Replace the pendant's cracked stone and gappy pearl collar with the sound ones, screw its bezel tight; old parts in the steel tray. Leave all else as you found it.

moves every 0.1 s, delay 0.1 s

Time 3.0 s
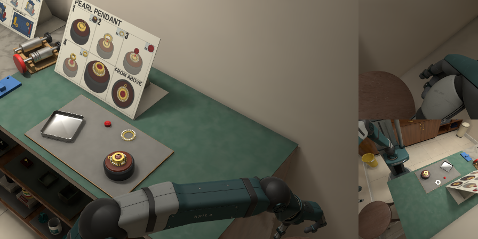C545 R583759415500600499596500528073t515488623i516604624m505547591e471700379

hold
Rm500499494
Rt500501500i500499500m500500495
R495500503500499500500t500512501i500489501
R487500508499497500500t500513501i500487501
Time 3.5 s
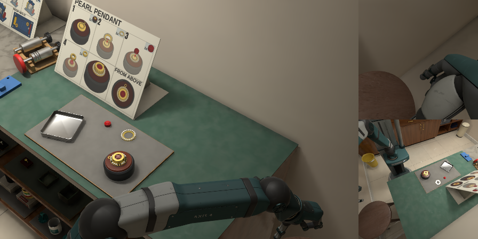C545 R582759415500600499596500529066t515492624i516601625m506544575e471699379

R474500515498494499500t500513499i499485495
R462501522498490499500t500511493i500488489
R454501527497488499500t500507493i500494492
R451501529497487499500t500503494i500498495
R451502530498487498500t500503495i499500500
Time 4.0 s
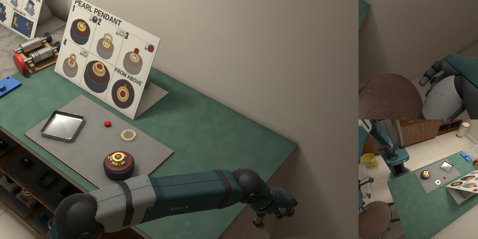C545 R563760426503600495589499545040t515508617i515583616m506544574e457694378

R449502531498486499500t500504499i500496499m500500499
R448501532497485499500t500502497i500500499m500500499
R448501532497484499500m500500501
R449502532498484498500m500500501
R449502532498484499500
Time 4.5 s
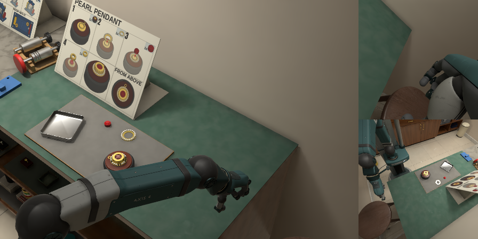C545 R538761440509599492574498567037t516511613i515583614m506544575e442691374

R448501532498484499500
R447501532498483498500
R447501533498482498500
R447501533498482498500
R447502533498482498500
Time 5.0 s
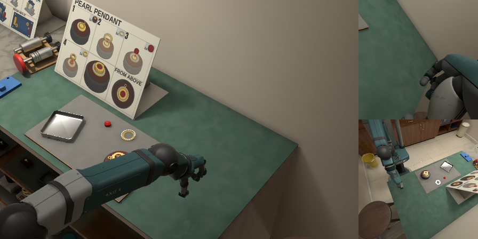C545 R512761454516598492551499586037t516511613i515583614m506544575e434690368

R446502532499481498500
R446501532499481498500
R446502532499481498500
R445502532499481498500
R445501532499481498500
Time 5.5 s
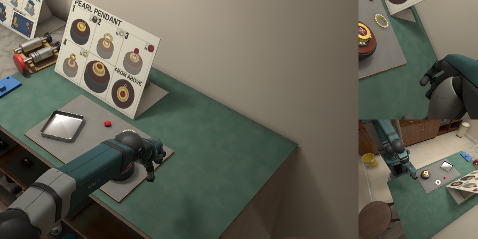C545 R487763469523597496520499598037t516511613i515583614m506544575e432690366

R447501531500481497500
R449502530500482497500
R456502524500485498500
R467501518500490499500
R479500511500494500500
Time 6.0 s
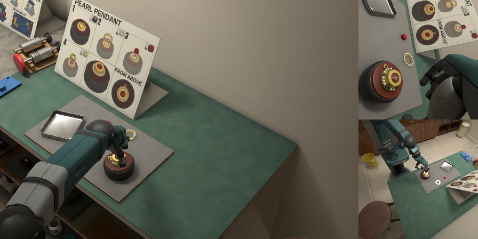C545 R465763481528596502492500600037t516511613i515583614m506544575e434690368

R489500506
hold
hold
hold
hold
R501506502
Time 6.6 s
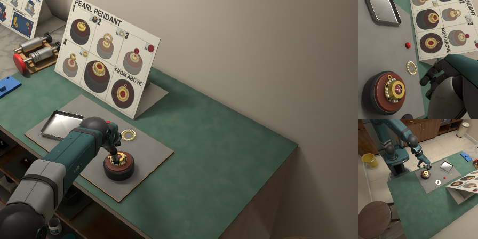C545 R463763482527596503490500599037t516511613i515583614m506544575e434690369

R502513504
R502520505
R501523503
R501522502
R500519501
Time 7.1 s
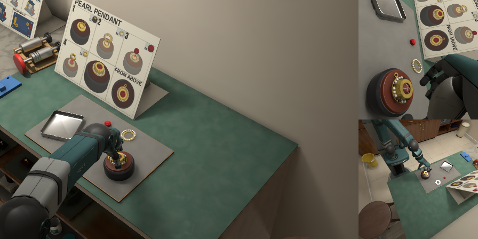C545 R463773484527596503490500599037t516511613i515583614m506544575e435691374

R500515500
R500510500
hold
hold
hold
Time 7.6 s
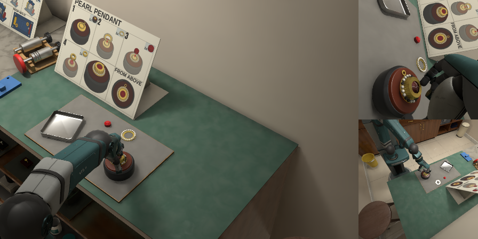C545 R463776484527596503490499599037t516511613i515583614m506544575e435691375

R496506500499499500500
R491508500499498500500
R488508497499497500500
R489507493498497500500i501501502
R493506489i501502503
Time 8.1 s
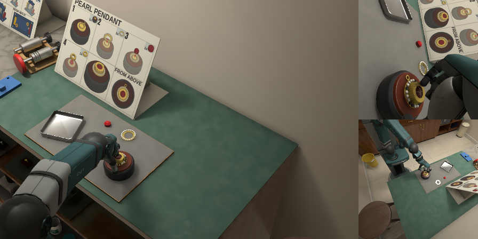C545 R459777483527596506487498599036t516511613i515581613m506544575e435691373

R495506487i501503503
R499505486497500500500
R502505486497501500500i502501502
R506505488497502500500
R510505490497502500500i503495501
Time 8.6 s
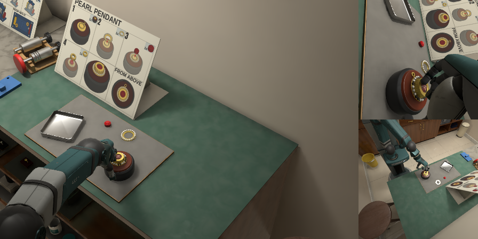C545 R459776478527596506489498599040t516511613i515588615m506544575e434690368

R514506494497503500500i502494501
R515506498497503500500i501494501
R515506502497503500500i501495501
R514506505i500496501
R512506508498501500500
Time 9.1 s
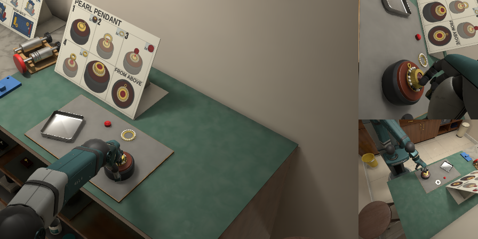C545 R464776478527596504493498600036t516511613i516581614m506544575e434690369

R509506511
R505506512i499502501
R501505511498499500500i499505502
R496505510498498500500i500508502
R491505508498497500500i500508502
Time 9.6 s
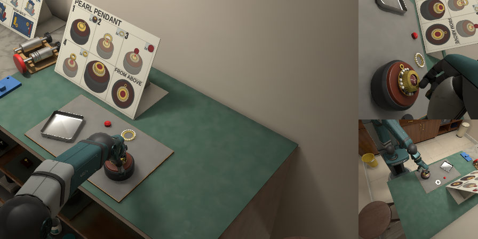C545 R465776483527596504492498600035t515511613i515579614m506544575e436691375

R489505504498497500500i501507502
R489505500498497500500i501506502
R489505496498497500500i501506502
R490506493498497500500
R492506490
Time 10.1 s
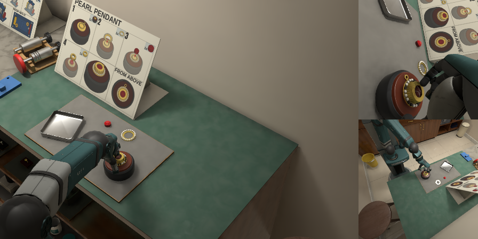C545 R460776483527596505487498599037t516511613i514583614m506544575e435691373

R495506488498499500500
R498506487498500500500
R501506486497501500500i503501501
R506505488497502500500i503497501
R510505490497502500500i503494501
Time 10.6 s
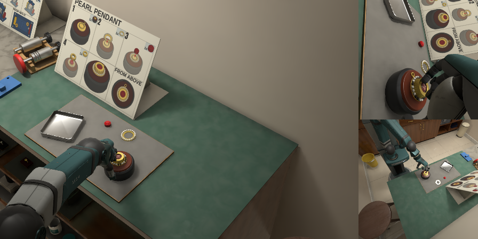C545 R459776478527596505489498599041t516511613i515591615m506544575e434690368

R513506494497503500500i502492501
R516506497497503500500i500492501
R516506502498503500500i500494501
R515506505i500496501
R512506508i500498501
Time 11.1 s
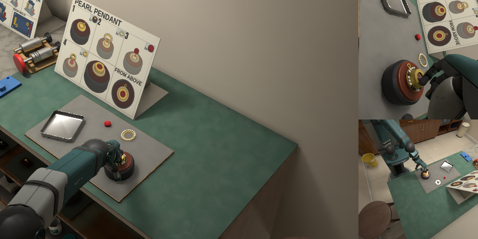C545 R464776478527596504493498600036t516511613i516581614m506544575e434690369

R509506511
R505505512i499502502
R501505512498499500500i499505502
R495505510498498500500i499508503
R491505507498497500500i500509502
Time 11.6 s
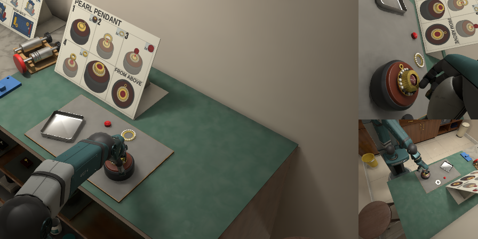C545 R465776484527596504492498600035t515511613i515579614m506544575e436691375

R489505503498497500500i500508502
R489505500498497500500
R489505496498497500500
R491505492i501505502
R493504490
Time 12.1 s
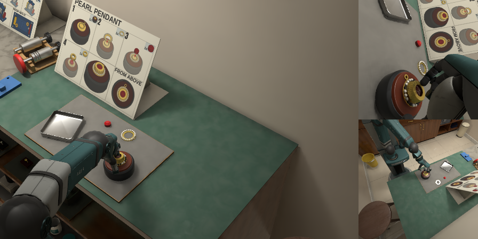C545 R460776483527596505488498599038t516511613i514585615m506544575e435691373

R496505488498499500500i502502501
R499505488498500500500i502499501
R502505488i503497500
Ri503494500
R503505495i502492500
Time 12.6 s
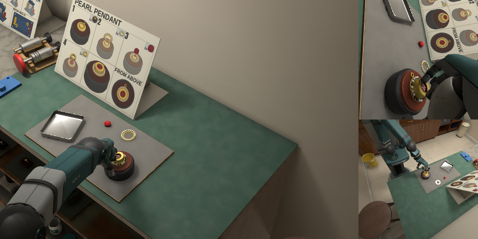C545 R459776478527596505488498599040t516511613i515590615m506544575e434690368

Ri501491500
Ri501491501
R502504498i501492501
Ri501493501
R501505498498500500500
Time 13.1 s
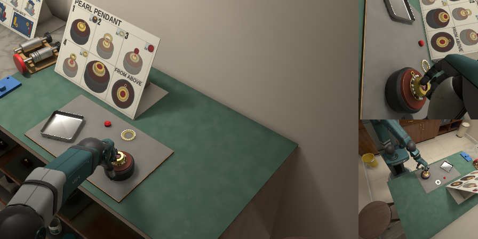C545 R459776478527596505488498599037t516511613i515583615m506544575e434690368

hold
R501501499t500503497i501496498
R500496501t500506499i501493499m500500498
R500493504498503503500t500514498i502485497m500500497
R502493509499508506500t502520496i503481494m500500497
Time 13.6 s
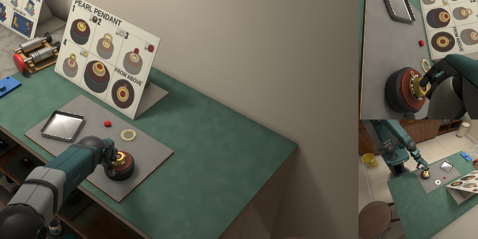C545 R459774479526597503489500599026t516518612i516575613m506544573e434690369

R505497513499512509500t501516496m500500497
R506500515500515511500t499490500i499509497m500500502
R506501515501516511500t499484499i498516500m500500502
R506503515502516511500i498514500m500500503
R505506513502514510500
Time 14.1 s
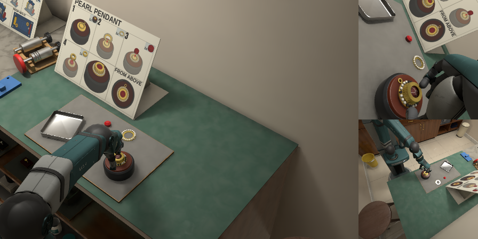C545 R461774486508600499515500599029t516517608i516577608m506544573e436691377

R504509510502511507500
R502510506501506504500
R501510503501503502500
R500508501
R501504500500500500500
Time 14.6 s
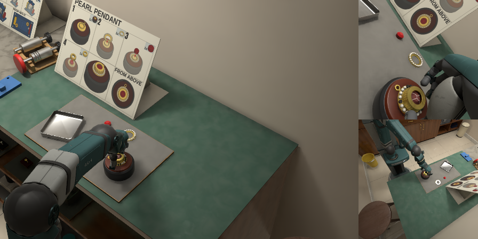C545 R461779489500600500526500597031t516515608i516579608m506544574e437691382

hold
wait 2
Rt501505499i501495500
hold
Ri500496499
Rt500504499i500494499
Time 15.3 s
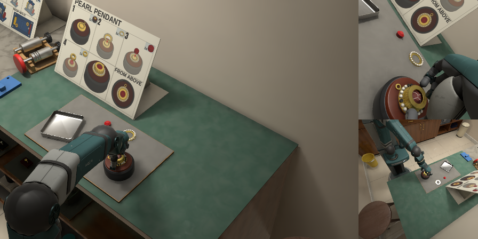C545 R462779489500600500525500597025t516519607i517574608m506544574e437692382

hold
Rt500503500i500495500
Ri500500501
Rt500499500i500499499
Rt500501499i501496498m500500498
Rt500504498i501493497m500500497
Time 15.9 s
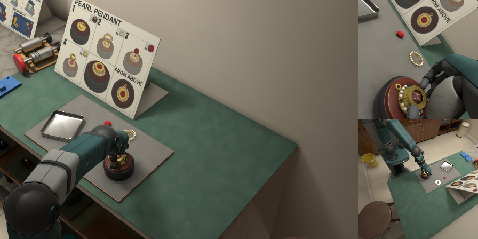C545 R462779489500600500525500597020t516522606i517570607m506544574e437692382

R500499499t500505499m500500497
R500495499t501506499i501492498m500500497
R499491500m500500497
R499487500m500500497
R494487503500498500500m500500497
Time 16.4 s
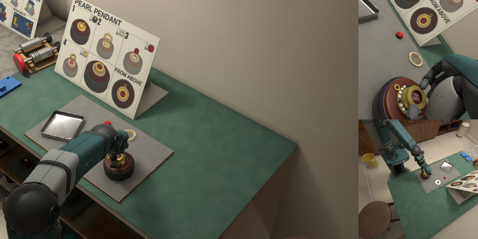C545 R461777489500600500525500597019t517522607i517569608m506544569e437691381

R485490508500496500500m500500497
R474498515500494500500m500500497
R466508521500492500500
R464520521500491500500t499506497m500501497
R469530517501493500500
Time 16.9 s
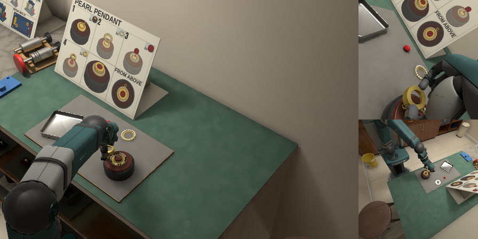C545 R450776495500600500516500599019t517522607i517568608m506544565e436692386

R478534511501495500500
R488532506
R494525502
R497516500
R499507500
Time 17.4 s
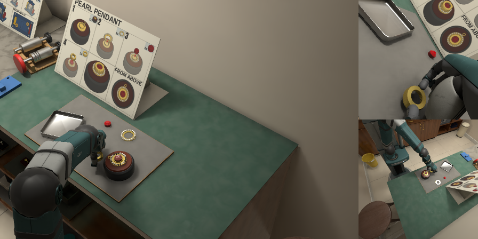C545 R443791499500600500509500600019t517523607i517569608m506545563e436694394

R500503500500500500500
hold
hold
Rt500503499i501496499
Rt500500501i500499500
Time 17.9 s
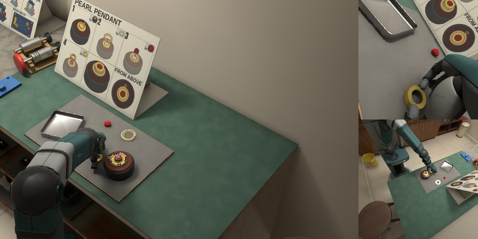C545 R443792500500600500509500600019t517523607i517569608m506545563e436695395

Rt500498500i500502500
Rt499495500i499504500
Rt498491503i498511502m500499503
Rt498491504i498511503m500499506
Rt499495502i499506502m500500506
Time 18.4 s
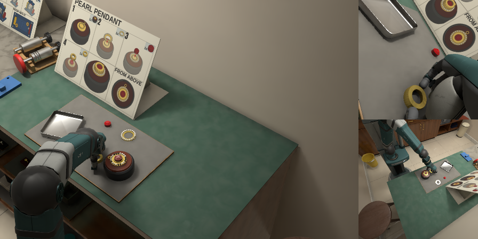C545 R443792500500600500509500600030t515516609i516577610m506544564e436695395

Ri500501500m500500506
Rm500500506
hold
hold
hold
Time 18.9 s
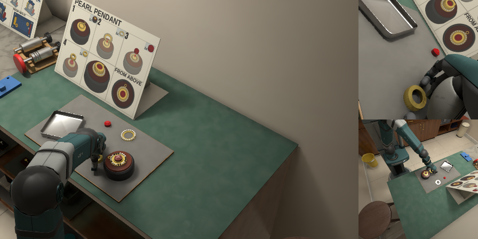C545 R443792500500600500509500600034t515513610i515580610m506544574e436695395

R500497500
R500492500
R502484498500501501500
R506475496500503501500
R514469492500507503500
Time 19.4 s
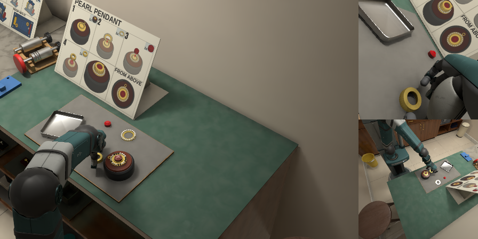C545 R444786499499600500511500599034t515513610i515580610m506544574e436694391

R524468487501513505500
R531472482502516506500
R534480480502518507500
R530490483501516506500
R522500488501511504500
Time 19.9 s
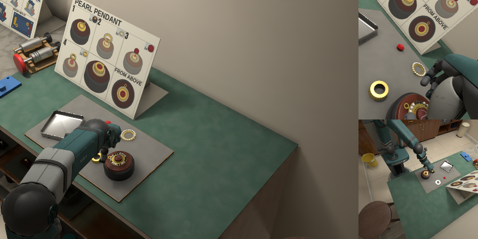C545 R457774491489599504537500593034t515513610i515580610m506544574e437691380

R514505493501506502500
hold
R503501499
hold
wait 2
R501507500
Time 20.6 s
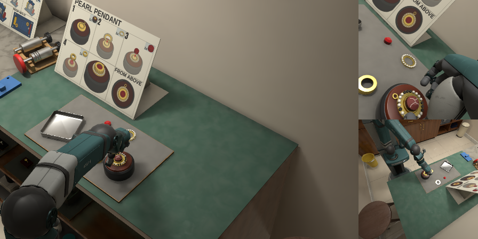C545 R460775489488599506542500591034t515513610i515580610m506544574e437691379

R500514499
R500516499
R500511500
R500506500
hold
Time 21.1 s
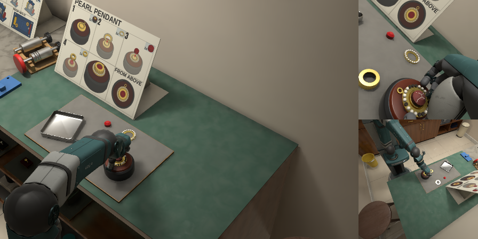C545 R460781489488599506542500591034t515513610i515580610m506544574e437691382

hold
hold
Rt501505497i501495497
hold
Rt501505497i501496498
Rt500502500i500499500
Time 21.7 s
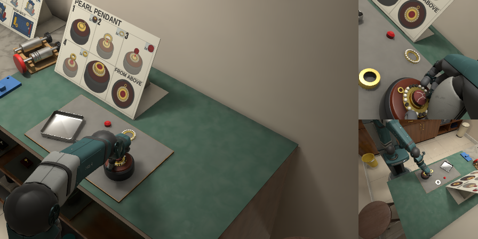C545 R460781489488599506542500591029t516516607i516577608m506544574e437691382

Ri500498500m500500498
Rt500504499i500495499
R500499500m500500497
R500495500i501495499
R500490500t501505499
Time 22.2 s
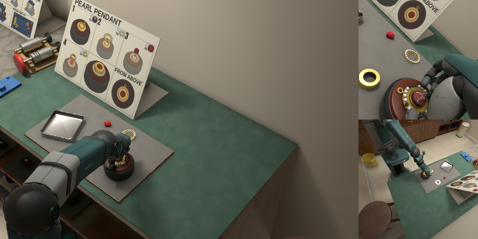C545 R460780489488599506542500591028t516518607i516577608m506544571e437691381

R500486500t500505499i501494498m500500499
R497485502499499500500t500506499i501493498m500500498
R491486508499497500500
R480491516498495501500t500507498i501492497
R469495524496492501500
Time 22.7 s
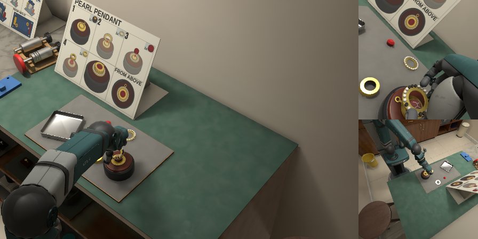C545 R456774492487599504539501592028t516517607i516577608m506544569e437691381

R461499530495490501500t500509498i501491497m500500499
R456502533495489501500
R454504534495490501500t500510498i502490497m500500498
R454505534495490501500
R454507534495491501500t500511497i502488496m500500498
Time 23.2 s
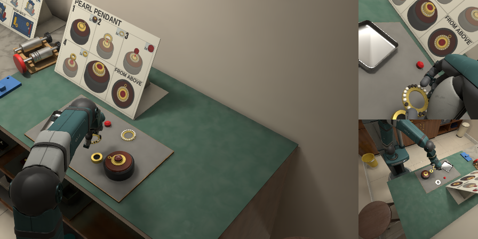C545 R435775508487599492522511597028t516518607i517577608m506544567e435696398

R454508533495491501500
R453509533495491500500
R454510533496492500500t500513496i501487495m500501499
R456511532496493500500
R458512530496493500500t500514496i502485495m500501499
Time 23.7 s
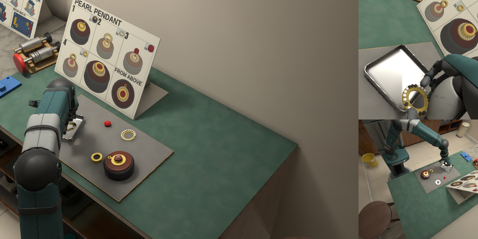C545 R413780524489597480507520598028t516518607i516577608m506545565e429707419

R465512525497495500500
R476511517498497500500
R487508509499498500500t500515495i503484494m500500498
hold
hold
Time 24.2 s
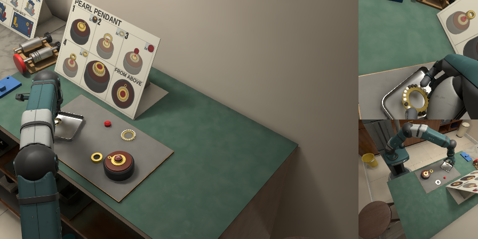C545 R402784532491597476501524597028t517518607i517577608m506545563e424717429

R499499499
hold
hold
R501505500
R502510500
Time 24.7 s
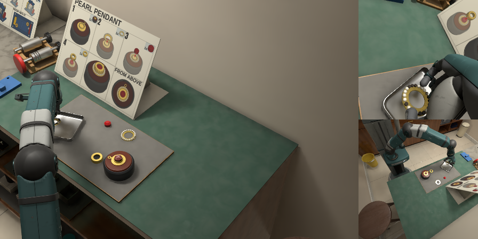C545 R402785532491597476501524597028t517518607i517577608m506545563e424716429

R502512500
R501511500
R501509500
R501507500
hold
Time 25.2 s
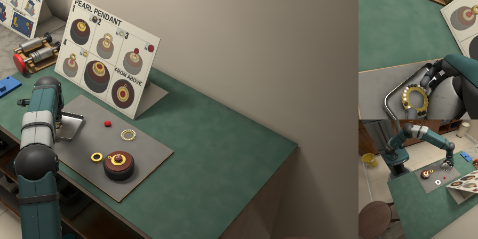C545 R402790532491597476501524597028t517518607i517577608m506545563e424717430

R500502500
hold
hold
Rt500512496i502488496
Rt500504499i501496499
Rt500499500i500501500
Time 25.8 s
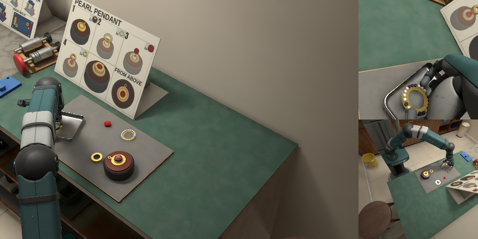C545 R402790532491597477501524597028t517518608i517577608m506545563e424717430

Rt500497501i499503502
Rt500496503i499504504
Rt499497503i499503503m500500501
Rm500499502
hold
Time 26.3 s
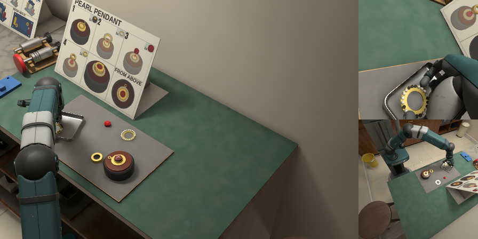C545 R402790532491597476501524597033t516514611i516579610m506545564e424717430

Ri499503501m500500501
R500497500
R501492499i499504501
R505486496500501500500
R511483491501501500500t500500499i500499499m500499504
R523481483503502499500m500499507
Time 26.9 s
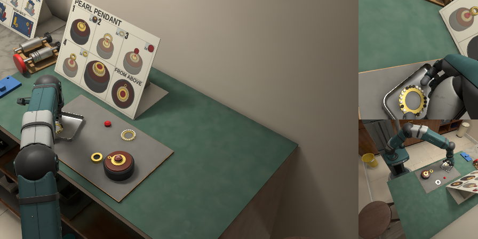C545 R403786531491597477502524597035t516514611i515582611m506545565e425715427

R534483475504502499500m500499507
R541483469504503499500m500500505
R543486467504503498500
R545488466505504498500
R546489466505504498500m500500501
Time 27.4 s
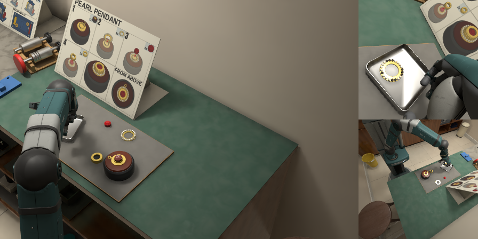C545 R421778518492598484507516598033t515514610i515581610m506543573e432700409

R547490466505505497500
R546491466504505497500
R547492466504506497500
R547493466504506496500
R546496467504506496500
